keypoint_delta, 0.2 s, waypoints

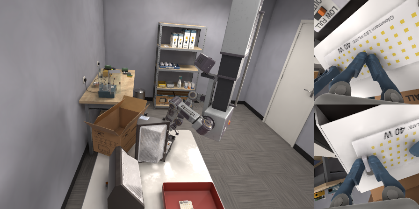R 149 998 1468, -70 71 7, -24 -14 -96, 7. L 113 993 1380, -31 92 25, -91 -21 -35, 0. Base. Camera 1123, 3 44 90, 100 -8 0

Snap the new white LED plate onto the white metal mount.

R500500500498499493502501507 L496502502496499498504501502 B500500500
